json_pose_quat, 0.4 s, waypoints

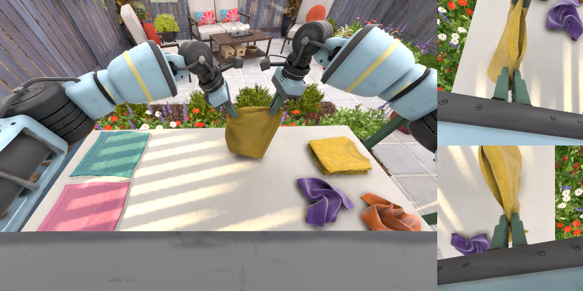R 576 -186 1039, -1 17 -98, 100 9 1, 7. L 560 -52 1037, 4 -53 -85, -100 -7 -1, 7. Base. Head 0 52. Camera 161 1 1363, 62 0 -78, 0 -100 0
{"right": {"position": [0.576, -0.186, 1.039], "rotation": [0.061, -0.671, -0.737, -0.063], "gripper": 0.007}, "left": {"position": [0.560, -0.052, 1.037], "rotation": [0.186, 0.702, -0.657, 0.204], "gripper": 0.007}, "base": [0.000, 0.000, 0.000], "head": [-0.001, 0.899]}

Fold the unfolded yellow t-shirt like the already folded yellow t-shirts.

{"right": {"rotation": [0.061, -0.670, -0.737, -0.063], "gripper": 0.006}, "left": {"position": [0.560, -0.053, 1.037], "rotation": [0.185, 0.703, -0.656, 0.203], "gripper": 0.006}, "base": [0.000, -0.017, 0.000], "head": [0.001, 0.898]}
